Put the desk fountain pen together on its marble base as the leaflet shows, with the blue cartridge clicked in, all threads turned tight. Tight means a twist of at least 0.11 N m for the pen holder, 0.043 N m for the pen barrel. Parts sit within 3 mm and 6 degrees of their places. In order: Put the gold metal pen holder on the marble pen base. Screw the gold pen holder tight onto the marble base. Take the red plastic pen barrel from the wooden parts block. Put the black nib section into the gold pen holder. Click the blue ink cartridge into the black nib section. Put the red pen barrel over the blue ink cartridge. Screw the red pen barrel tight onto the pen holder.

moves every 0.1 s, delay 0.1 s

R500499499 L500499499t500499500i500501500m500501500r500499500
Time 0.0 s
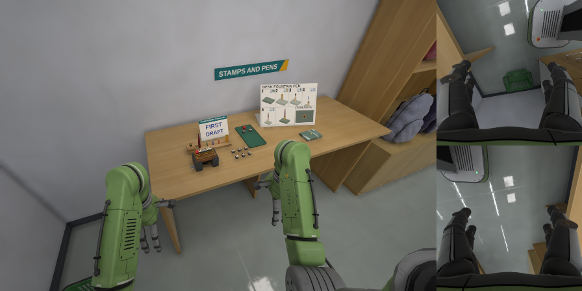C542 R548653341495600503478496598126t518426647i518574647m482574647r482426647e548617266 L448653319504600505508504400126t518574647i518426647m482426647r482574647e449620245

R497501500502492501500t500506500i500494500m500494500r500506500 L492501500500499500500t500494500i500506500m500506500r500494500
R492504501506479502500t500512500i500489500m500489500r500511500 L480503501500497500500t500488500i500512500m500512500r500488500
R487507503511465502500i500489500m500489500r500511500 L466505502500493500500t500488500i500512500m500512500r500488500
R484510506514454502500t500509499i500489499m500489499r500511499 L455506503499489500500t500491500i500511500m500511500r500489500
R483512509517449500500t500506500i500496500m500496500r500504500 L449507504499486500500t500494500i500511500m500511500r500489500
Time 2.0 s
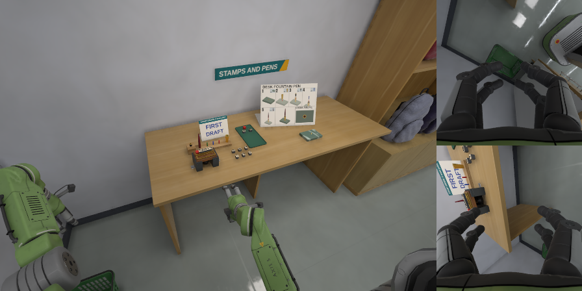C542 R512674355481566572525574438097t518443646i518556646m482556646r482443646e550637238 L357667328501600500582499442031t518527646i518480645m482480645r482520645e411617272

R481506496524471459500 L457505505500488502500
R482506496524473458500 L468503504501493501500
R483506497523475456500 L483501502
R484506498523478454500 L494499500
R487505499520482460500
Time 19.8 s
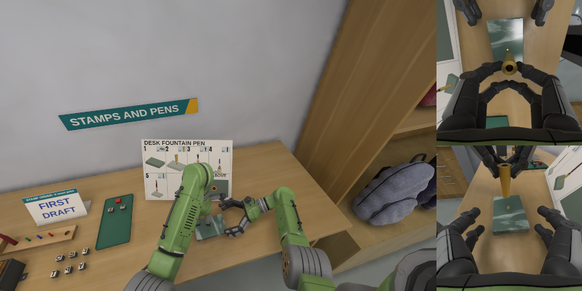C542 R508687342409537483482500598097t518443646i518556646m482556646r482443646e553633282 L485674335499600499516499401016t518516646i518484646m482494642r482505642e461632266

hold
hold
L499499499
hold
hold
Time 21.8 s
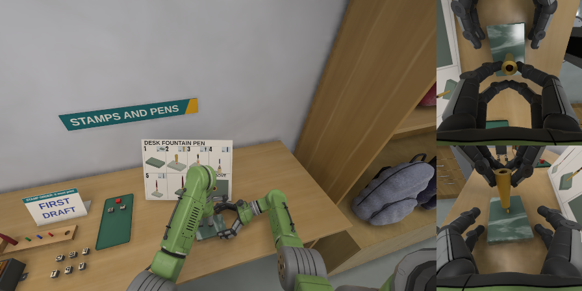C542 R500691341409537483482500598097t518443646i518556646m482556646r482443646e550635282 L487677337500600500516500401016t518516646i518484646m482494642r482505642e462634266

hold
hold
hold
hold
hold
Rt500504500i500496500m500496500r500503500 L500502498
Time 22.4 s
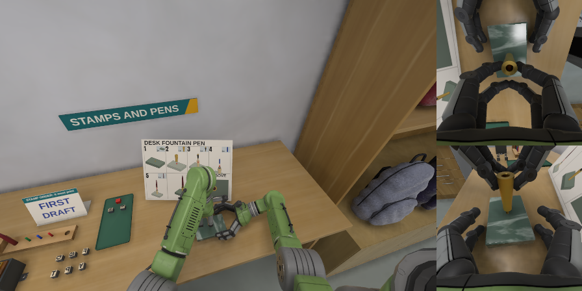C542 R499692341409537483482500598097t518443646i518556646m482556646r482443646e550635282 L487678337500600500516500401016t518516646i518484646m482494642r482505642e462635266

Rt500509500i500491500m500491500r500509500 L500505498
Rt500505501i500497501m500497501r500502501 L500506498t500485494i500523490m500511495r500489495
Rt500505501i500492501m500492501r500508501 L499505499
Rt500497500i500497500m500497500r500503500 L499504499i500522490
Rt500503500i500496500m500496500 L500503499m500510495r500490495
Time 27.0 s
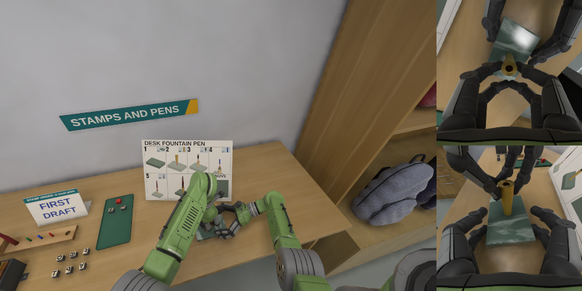C542 R499693341409537483482500598073t518455647i518544647m482548647r482452647e550636282 L488682335500600500565500424016t518516646i518483646m482494643r482506643e461617262

Rm500474497
Rm500473497r500530496
L500503499t500487495i500520492m500509496r500491496
Rm500472496r500531495 L500503498500496500500t500494498i500509497m500504498r500496498
L501502498499489500500t500501500i500500501m500499500r500501500
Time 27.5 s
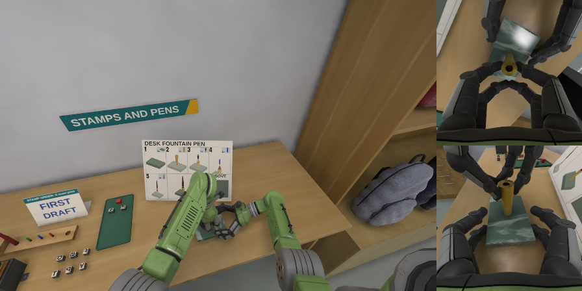C542 R499693341409537483482500598073t518455647i518544647m482548647r482452646e550637282 L488683335500600500564500424016t518516646i518483646m482494643r482506643e461616263

R500500500m500471496r500532495 L504501497499474500500t500501500i500499500
R500501500r500533495 L506499496500457500500t500502500i500498500m500498500r500502500
Rm500470496 L507497496500446500500t500502500m500498500r500502500
R500502499 L508495497500443500500t500504500i500497499m500496500r500504500
R500503499m500470495r500535494 L509495499500443500500t500505500i500495500m500489502r500511502
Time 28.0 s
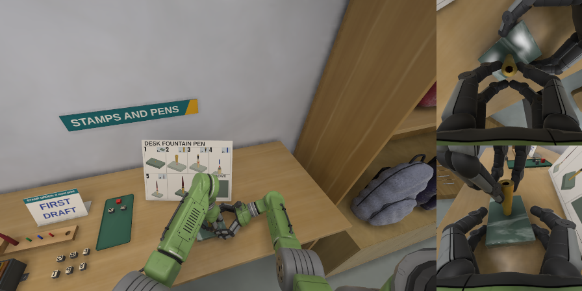C542 R499693341409537483482500598073t518455647i518544647m482547646r482452646e550637282 L490682334500600500595500470022t518519646i518481647m482492643r482508643e462618262

Rm500469495 L508495501500443500500m500488503r500512503
R500504499r500536494 L507497503500443500500t500502500i500498500m500489503r500511503
Rm500468495 L507498505500443500500m500493502r500507502
Rr500537494 L506500506500443500500
R500503499m500467495r500538493 L504500507500442499500
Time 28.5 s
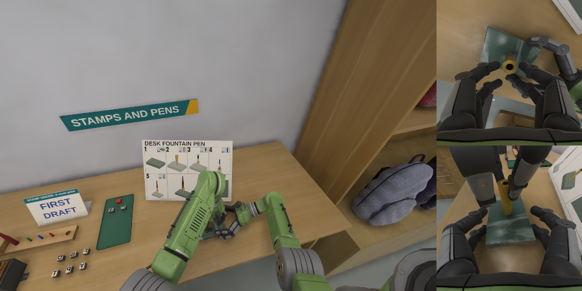C542 R499694341409537483482500598073t518455647i518544647m482547646r482452646e550637283 L494680335500600500575500566031t518523646i518477647m482479646r482521646e464622265

L502500508500442499500r500501500
Rr500539493 L501499508500443500500m500499500r500501500
Rm500466494r500539492 L499499508500443500500
Rr500540492 L497500507500443500500
L495500507500443500500e500504506
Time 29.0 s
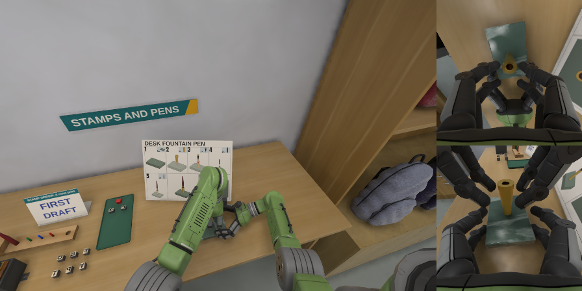C542 R499694341409537483482500598073t518455647i518544647m482547646r482452646e550637283 L495680339500600500481500598031t518523646i518477646m482477646r482523646e465625269

Rm500465494r500541492 L494500506500443500500e499503505
Re500500502 L493500505500443500500e498505504
Rm500464494r500542492 L492500504500443500500e498506502
L492499502501443500500
Rm500464493r500543491 L492499500500443500500
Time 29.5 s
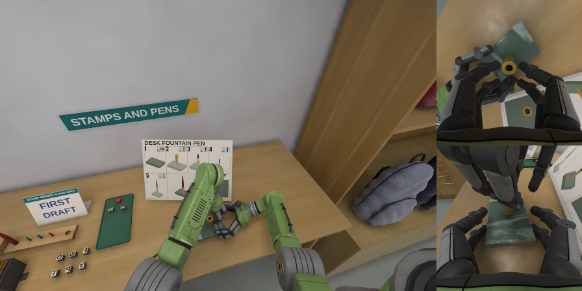C542 R499693341409537483482500598073t518455647i518544647m482547646r482452646e550636283 L492680342500600500406500534031t518523646i518477646m482477646r482523646e465627271

Rm500463493r500543491 L491499498500443500500
L491500497500443500500
L493501495500443500500
Rm500462493 L494500494500443500500
L495500493500443500500
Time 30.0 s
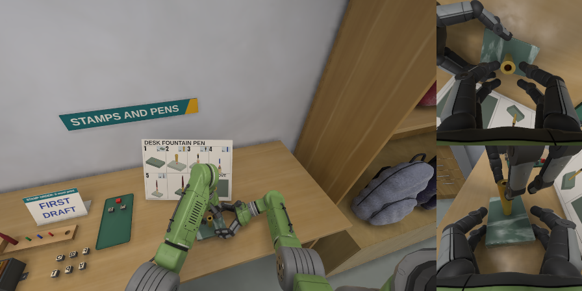C542 R499692341409537483482500598073t518455647i518544647m482547646r482452646e550636283 L488679341500600500422500437031t518523646i518477646m482477646r482523646e463631270

Rm500462492 L497500492500443500500
L498500493500448500500
Rm500461492 L499500493500457500500
L500499496500472500500
L500500498500488500500
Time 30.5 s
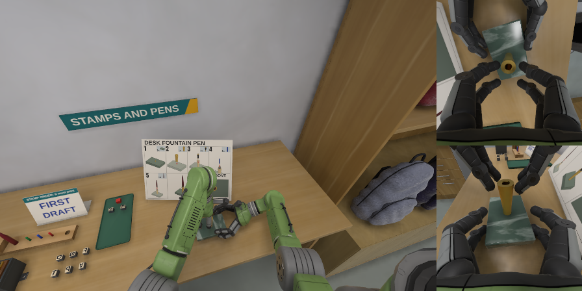C542 R499692341409537483482500598073t518455647i518544647m482546646r482452646e550636283 L487679338500600500505500400031t518523646i518477646m482477646r482523646e462636268

Rm500460492
hold
Rm500460491 Li500501500m500501500r500499500
L500499500500501500500t500494500i500506500m500506500r500494500
Rm500459491 L500499500500502500500t500489500i500511500m500511500r500489500
L500500500500504500500t500497499i500504499m500504499r500496499
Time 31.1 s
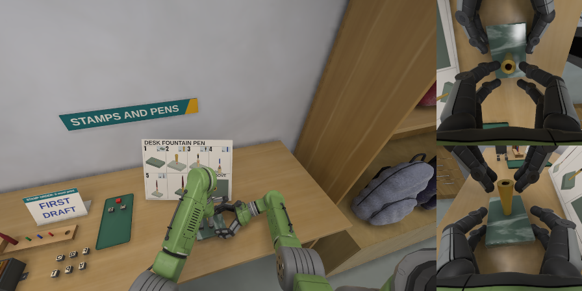C542 R499692341409537483482500598073t518455647i518544647m482546646r482452646e550636283 L487679337500600500516500401028t518522646i518478646m482478646r482522646e462636267

L500500500500506500500t500496498i500510497m500509497r500491497
L500500501500512500500t500493496i500516493m500512494r500488494
Re500502500 L500500502500521500500t500491496i500518493m500513494r500487494e500493501
L500500504500535500500t500490497i500520493m500511496r500489496
L502500506500549500500i500520492
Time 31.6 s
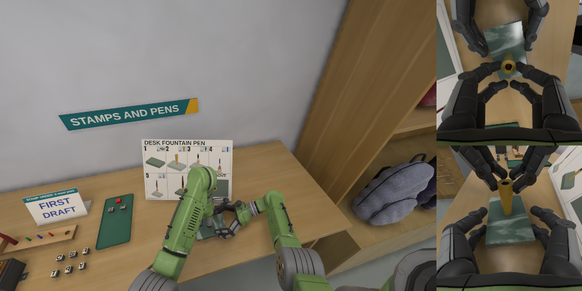C542 R499693341409537483482500598073t518455647i518544647m482546646r482452646e550636282 L487680338500600500497500400019t518516645i518481646m482493642r482507642e462635267

L503499506500557500500
L505499506500560500500
L507500504500560500500
L508500503500560500500
L509500501499561500500
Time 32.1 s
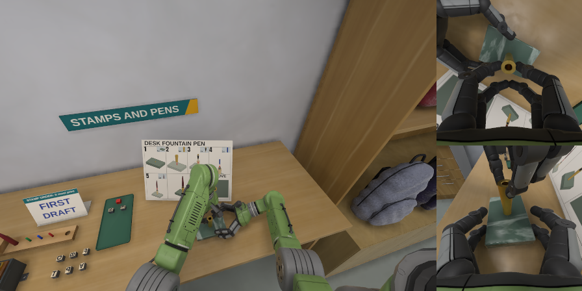C542 R499693341409537484482500598073t518455647i518544647m482546646r482452646e550637282 L489680342500600500416500446018t518516646i518481646m482494642r482506642e463631270

L509500499499561500500
L509500497500560500500
L508500495500560500500
L507500493500560500500
L506500492500560500500t500489495i500518493
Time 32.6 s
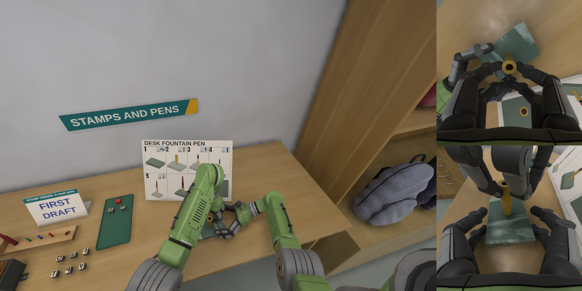C542 R499693341409537484482500598073t518455647i518544647m482546646r482452646e550637282 L493680342500600500412500548018t518517646i518483646m482494642r482506642e465628271

L505500491500560500500
L503500490500560500500
L501500490499560500500
L500500490499560500500
L498500490500559500500
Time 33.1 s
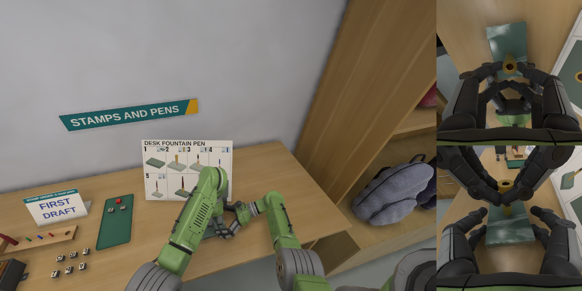C542 R499693341409537484482500598073t518455647i518544647m482547646r482452646e550637282 L496680338500600500501500600018t518518646i518483646m482494642r482506642e465625268

L496499490500559500500
L495499491500559500500
L493500493500560500500t500488496i500516494
L492500494500560500500
L492500496500559501500
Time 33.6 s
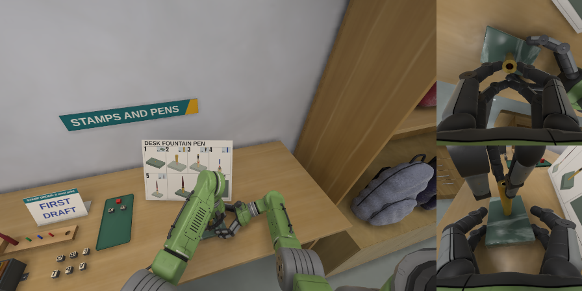C542 R499693341409537484482500598073t518455647i518544647m482546646r482452646e550637282 L494680334500600500588500547018t518517646i518483646m482494642r482506642e463622263

L492500498500559501500
L491500500499559500500
L492500501499554500500i500518493
L494500502500545500500
L497500501500529500500
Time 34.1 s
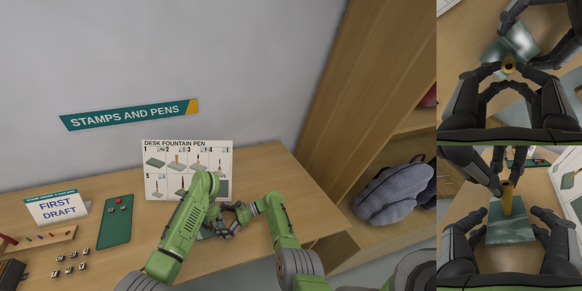C542 R499693341409537484482500598073t518455647i518544647m482546646r482452646e550637282 L489680334500600500585500448018t519516646i518482647m482494642r482506642e462618262

L499500499500513500500
Le501487502
Le501488502
hold
Lt500492497i500518494m500505498r500495498
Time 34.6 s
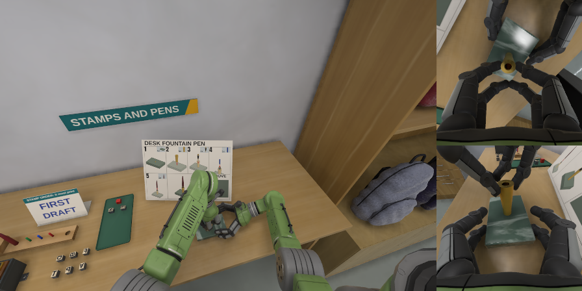C542 R499693341409537484482500598073t518455647i518544647m482546646r482452646e550637282 L488680335500600500569500427018t518515646i518481647m482494642r482506642e461617262

L500500498500495500500t500496499i500508498m500502499r500498499
L501500498500489500500t500501500i500500501m500499500r500501500
Re500502501 L503500497500474500500t500501500i500499500e501495501
L505500497500457500500t500502500i500499500m500498500r500502500
L507500498500446500500t500502500i500498499m500498500r500502500
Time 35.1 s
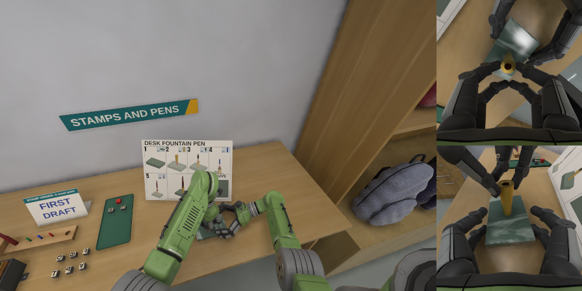C542 R499693341409537484482500598073t518455647i518544647m482547646r482452646e550637282 L489680334500600500581500441021t518517646i518479648m482493643r482507643e461616262

L508500499500443499500t500504500i500497499m500496500r500504500
L508499501500443499500t500506500m500490502r500510502
L508499502500443500500t500504500m500488503r500512503
L508499503500443500500m500489503r500511503
L506500504500443500500m500493502r500507502
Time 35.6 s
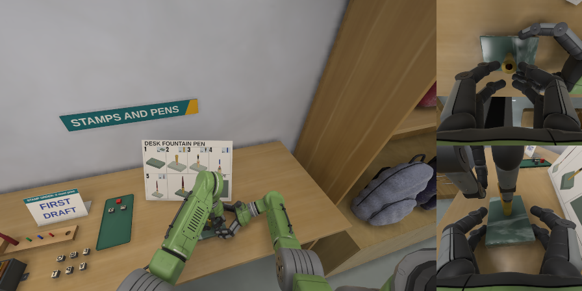C542 R499694341409537484482500598073t518455647i518544647m482546646r482452646e550637282 L493681335500600500593500536030t518523646i518476647m482484644r482516644e463620264

L505500506500443500500t500500501
L504499507500443500500m500498501r500502501
L502499508501443500500
L500500507501443500500
L499500507500443500500
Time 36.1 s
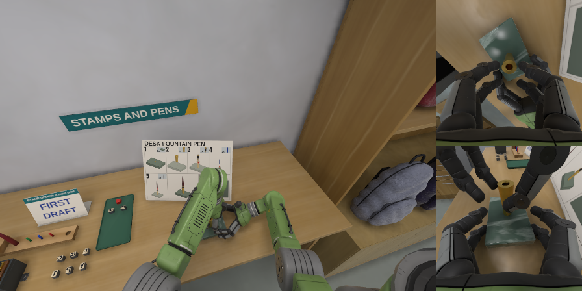C542 R499694341409537484482500598073t518455647i518544647m482546646r482452646e550637282 L496681338500600500518500598031t518523647i518476647m482477646r482523646e465624267

L497499508500443500500
L495499507500444500500
L494500505501444500500
L493500504501443500500
Re500502500 L492500503500443500500e497503503
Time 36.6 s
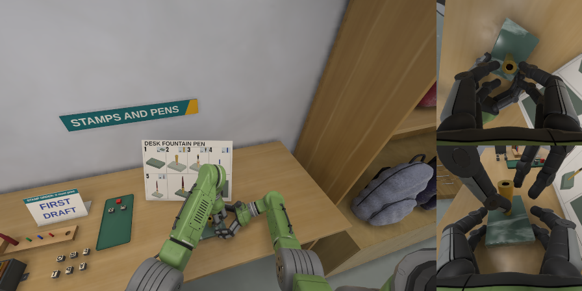C542 R499694341409537484482500598073t518455647i518544647m482546646r482452646e550637282 L494681342500600500425500566031t518523647i518476647m482477647r482523647e466627271

L491500501500443499500
L491500499500443499500
L491499498500443500500
L492499496500443500500
L493500494500443500500
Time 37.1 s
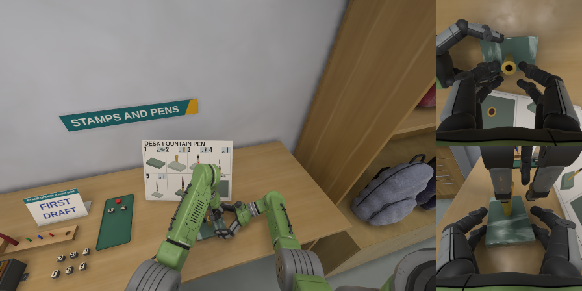C542 R499693341409537484482500598073t518455647i518544647m482547646r482452646e550637282 L490681343500600500405500470031t518523647i518476647m482477647r482523647e464630271

L494500493500444500500
L495500493500444500500
L497500492500443500500
L498500491500448500500
L500499492500457500500
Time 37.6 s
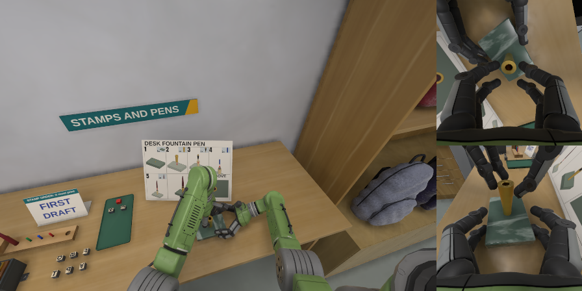C542 R499693341409537484482500598073t518455647i518544647m482546646r482452646e550637282 L487681339500600500477500403031t518523647i518476647m482477647r482523647e462635268

L500500495500473500500
L500500498500489500500
hold
L500499500500500500500
Lt500498500i500501500m500501500r500499500
Lt500492500i500507500m500507500r500493500
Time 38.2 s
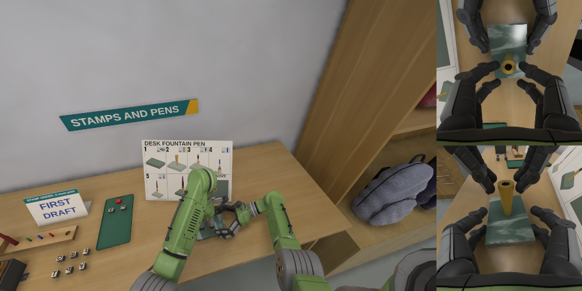C542 R499693341409537484482500598073t518455647i518544647m482546646r482452646e550637282 L487681337500600500519500402031t518523647i518476647m482477647r482523647e462637267

L500500499500502500500t500494500i500512500m500511500r500489500
L499500500500504500500t500494500m500507500r500493500
L499500500500506500500t500499500i500500499m500505500r500495500
L499500501500513500500t500495498i500506497m500503498r500497498
L500500502500521500500t500490496i500513495m500510496r500490496
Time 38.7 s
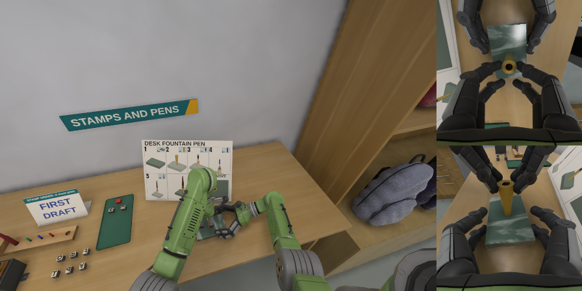C542 R499693341409537484482500598073t518455647i518544647m482546646r482452646e550637282 L487680338500600500514500401021t519518648i518481648m482485647r482514647e462637267

L500500505500535500500t500487495i500519493m500514494r500486494
L501499507500548500500t500491497i500515495m500507497r500493497
L502499507500557500500t500494498i500511497m500499500r500501500
L504499507500559500500t500492497i500512496m500501500r500499500
L506499506500560500500t500491496i500514495m500503499r500497499
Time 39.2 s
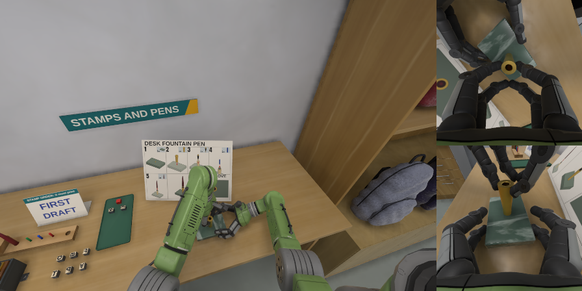C542 R499693341409537484482500598073t518455647i518544647m482546646r482452646e550637282 L488681341500600500448500415019t519516647i518481647m482493643r482507643e463634269

L507499505500560500500t500489496i500517494m500505498r500495498
L508499503500560500500t499488495i500518493m500507497r500493497
L509499501500560500500t499487495i500520492m500508496r500492496
L509499499500560500500
L508499497500560500500t500486494
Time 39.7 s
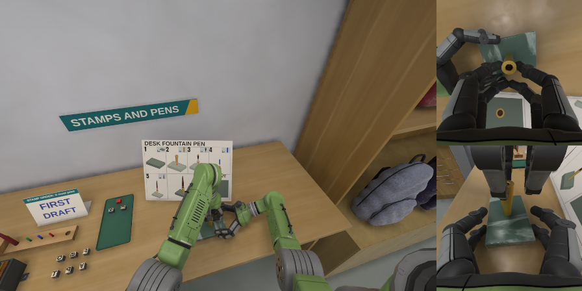C542 R499693341409537484482500598073t518455647i518544647m482547646r482452646e550637282 L491681343500600500400500506018t519516647i518482647m482494643r482506643e465630272

L508499495500560500500
L507499494500559500500
L505499492500560500500
L504499491500560500500
L502499491500560500500
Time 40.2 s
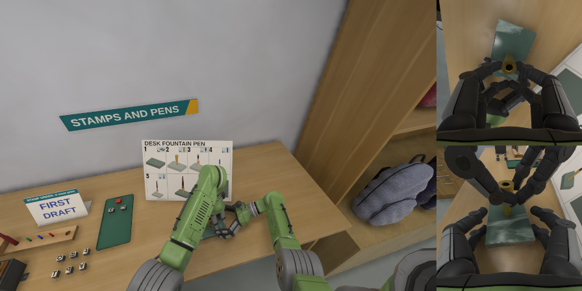C542 R499693341409537484482500598073t518455647i518544647m482546646r482452646e550637282 L495681340499600500458500591018t519516647i518482647m482494643r482506643e466627270

L500499490500559500500
L498499490500560500500
L497499491500560500500
L495499492499560500500
L493499493499560500500
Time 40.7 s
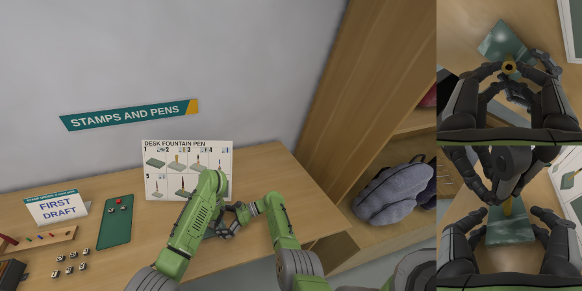C542 R499693341409537484482500598073t518455647i518544647m482546646r482452646e550637282 L495681336500600500560500580018t519516647i518482647m482494643r482506643e464625265

L492499495500560500500
L492499496500560500500
L491499498500560500500
L491500500500559500500
L492500501500554500500
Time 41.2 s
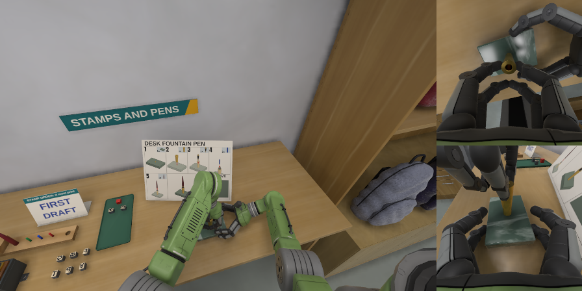C542 R499693341409537484482500598073t518455647i518544647m482546646r482452646e550637282 L491681334500600500599500484018t519516647i518482647m482494643r482506643e462621263

L494499502500545500500
L496499501500529500500
L498499500500513500500
hold
hold
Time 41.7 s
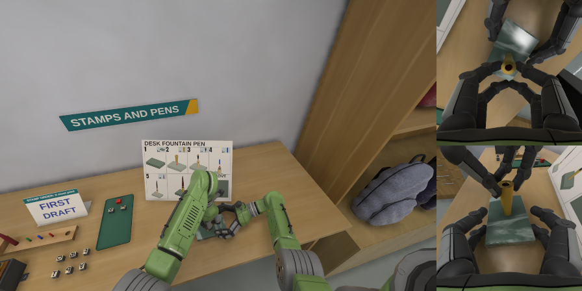C542 R499693341409537484482500598073t518455647i518544647m482546646r482452646e550637282 L488681335500600500568500427018t519516646i518482647m482494643r482506643e461619263

L500499498500494500500t499488495i501518493m500507497r500493497
L501499498500485500500t500495498i500508497m500503498r500497498
L503499496500468500500t500501500i500500501m500499500r500501500
L506499496501452500500i500499500
L507499497501444500500t500502500i500499500m500498500r500502500
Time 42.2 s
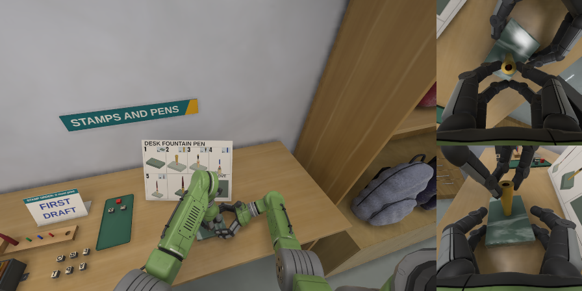C542 R499693341409537484482500598073t518455647i518544647m482546646r482452646e550637282 L489681335500600499583500443020t519517647i518481647m482493643r482507643e462620263

L508500498500442500500t500502500i500498499m500498500r500502500
L508500501500442500500t500503499i500496499m500496500r500504500
L508500502500443500500t500505500i500494500m500489502r500511502
L507499504500443500500i500497500m500488503r500512503
L506500505500443500500i500499500m500489503r500511503
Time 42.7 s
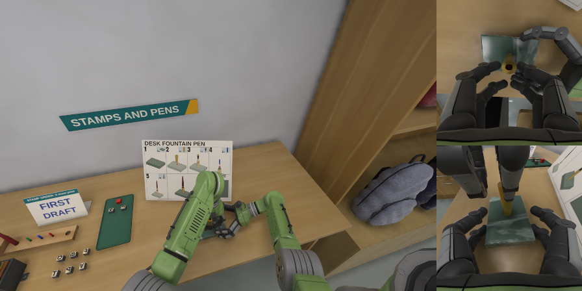C542 R499693341409537484482500598073t518455647i518544647m482546646r482452646e550637282 L493681335500600500591500541028t519521646i518477647m482489643r482511643e463624264

L505500506501443500500i500501500m500493502r500507502
L503500506501443500500
L501499507500442499500
L499499508500442499500r500501500
L498499508500443500500m500499500r500501500
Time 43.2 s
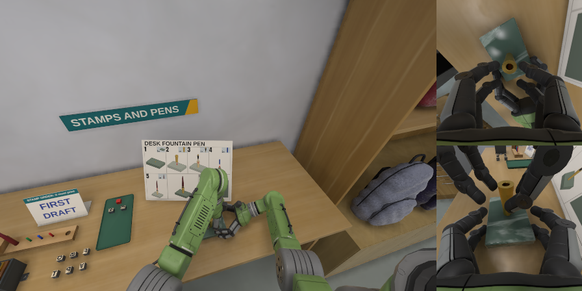C542 R499693341409537484482500598073t518455647i518544647m482547646r482452646e550637282 L496681338500600500511500599031t519523647i518476647m482478646r482522647e465628268

L497500507500443500500
L495500506501443500500
L493500505500443500500
L492499504500443500500
L492499503500443500500
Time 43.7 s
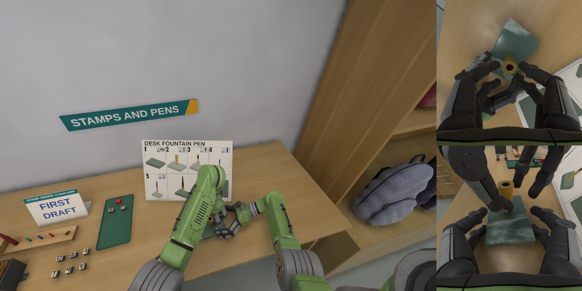C542 R499693341409537484482500598073t518455647i518544647m482547646r482452646e550637282 L494681342500600500420500561031t519524647i518476647m482477647r482523647e465630271

L491500501500443500500
L491500499500443500500e496504499
L491499497501442500500e496504497
L492499495501442500500
L493500493500443500500
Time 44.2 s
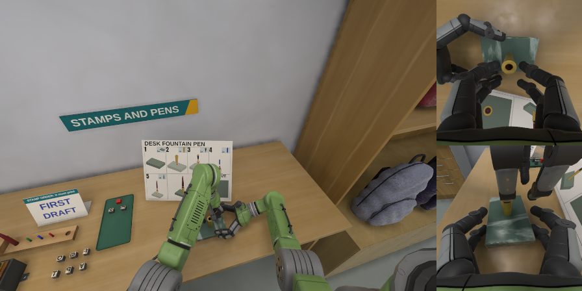C542 R499694341409537484482500598073t518455647i518544647m482546646r482452646e550637282 L489681343500600500407500462031t519524647i518476647m482477647r482523647e464633271

L495499493500443500500
L496500492500443500500
L497500491500444500500
L499500492500451499500
L500499494500461500500
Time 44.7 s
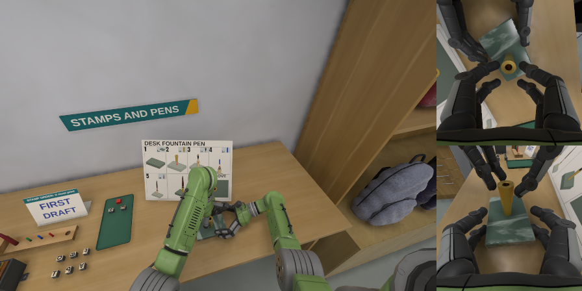C542 R499693341409537484482500598073t518455647i518544647m482546646r482452646e550637282 L487681339500600500484500401031t519524647i518476647m482477647r482523647e463637268

L500500496500477500500
L500500498
hold
hold
L500499500500501500500t500494500i500506500m500505500r500495500
L500499500500502500500t500488500i500512500m500511500r500489500
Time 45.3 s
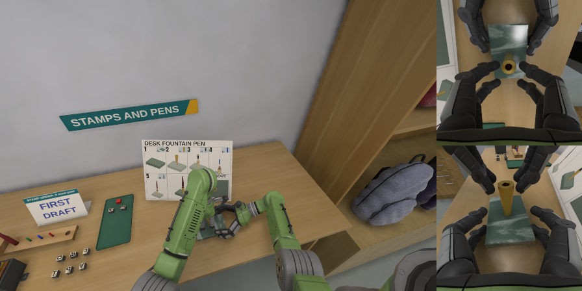C542 R499693341409537484482500598073t518455647i518544647m482546646r482452646e550637282 L487681337500600500522500402031t519524647i518476647m482477647r482523647e462639267

L499500500500505500500t500497499i500505499m500504499r500496499
L499500500500508500500t500494498i500510497m500510497r500490497
L499500501500515500500t500490495i500516493m500513494r500487494
L499500503500524500500t500488495i500518492m500515494r500485494
L500499505500539500500t500488495i500520492m500512495r500488495
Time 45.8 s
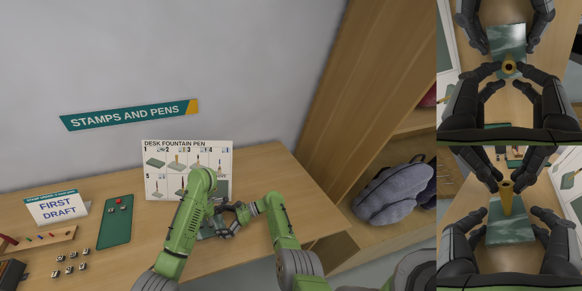C542 R499693341409537484482500598073t518455647i518544647m482546646r482452646e550637282 L487681338500600500509500400019t519517646i518482647m482488644r482512644e462639268

L501499507500552500500
L503499507500558500500m500506498
L505499506500559500500r500494498
L506499505500560500500
L507499504500560500500
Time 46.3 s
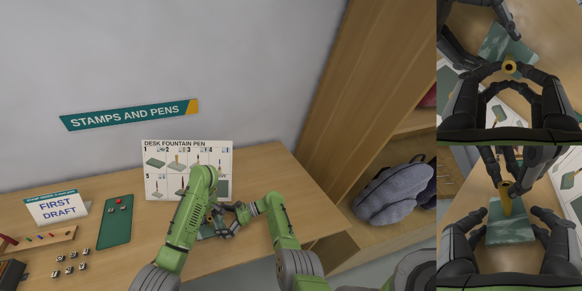C542 R499693341409537484482500598073t518455647i518544647m482546646r482452646e550637282 L488681342500600500428500430018t519516646i518482646m482494642r482506642e463635270

L508499502500560500500
Re500502501 L509499500500560500500e503489501
L508499498500559500500
L508499496500559500500
L507499495500560500500
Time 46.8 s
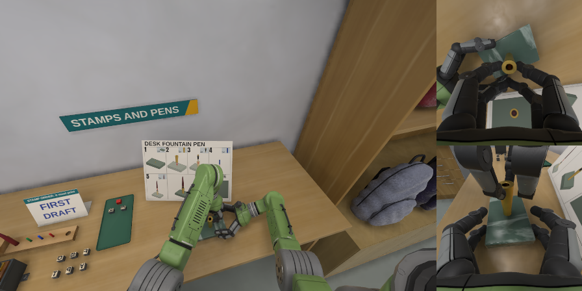C542 R499694341409537484482500598073t518455647i518544647m482546646r482452646e550638282 L492682343500600500405500531018t519516646i518483646m482494642r482506642e465631271

L506499493500560500500
L504499492500560500500
L503499491500560500500
L501499491500560500500
L499499491500559500500
